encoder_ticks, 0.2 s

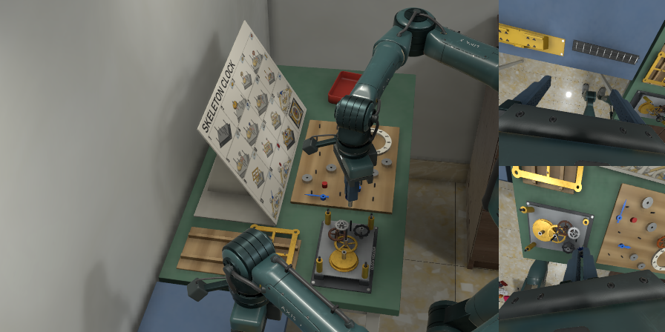R joints 95 33 -92 110 -86 89 -128, 408 -95 126, 0 0 -100, 42 -91 0, 7. L joints 97 51 -88 85 94 -97 34, 515 307 172, 0 0 -100, 0 -100 0, 110. Torso joints 339. Base. Camera 323 913 1139, 21 -70 -68, -97 -22 -7
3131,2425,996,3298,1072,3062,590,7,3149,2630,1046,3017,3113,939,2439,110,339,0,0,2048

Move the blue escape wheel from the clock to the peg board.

3132,2484,992,3298,1070,3064,530,0,3150,2630,1046,3017,3114,938,2439,110,339,0,0,2048
